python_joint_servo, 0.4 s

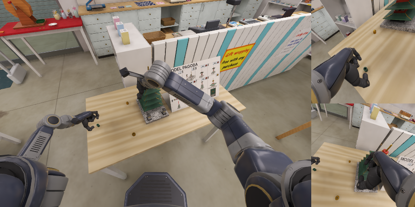R joints 7 64 -61 93 37 -84 67, 505 99 261, -5 34 -94, 99 14 0, 25, tips 16 19 106, 16 75 108, 7 43 74, -10 40 66, -21 39 60. L joints 95 51 -93 81 84 -53 -23, 444 382 38, -4 -34 -94, -99 11 0, 30, tips 15 -16 108, 16 -79 107, 6 -43 74, -10 -40 66, -21 -39 59. Torso joints 565. Base. Camera 108 3 680, 62 1 -79, 1 -100 0
right.servo_j([0.118, 1.123, -1.070, 1.625, 0.647, -1.465, 1.161])
right.gripper.move(0.025)
right.move_thumb(0.016, 0.019, 0.106)
right.move_index(0.016, 0.075, 0.108)
right.move_middle(0.007, 0.043, 0.074)
right.move_ring(-0.010, 0.040, 0.066)
right.move_little(-0.021, 0.039, 0.060)
left.servo_j([1.651, 0.888, -1.619, 1.412, 1.469, -0.929, -0.401])
left.gripper.move(0.030)
left.move_thumb(0.015, -0.016, 0.108)
left.move_index(0.016, -0.079, 0.107)
left.move_middle(0.006, -0.043, 0.074)
left.move_ring(-0.010, -0.040, 0.066)
left.move_little(-0.021, -0.039, 0.059)
torso.move(0.565)
base.move(0.000, 0.000, 0.000)

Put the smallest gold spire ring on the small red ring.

right.servo_j([0.114, 0.886, -1.265, 1.730, 0.324, -1.461, 1.429])
right.move_little(-0.021, 0.040, 0.059)
left.servo_j([1.651, 0.889, -1.618, 1.412, 1.469, -0.929, -0.400])
left.gripper.move(0.031)
left.move_thumb(0.015, -0.015, 0.108)
left.move_index(0.016, -0.080, 0.107)
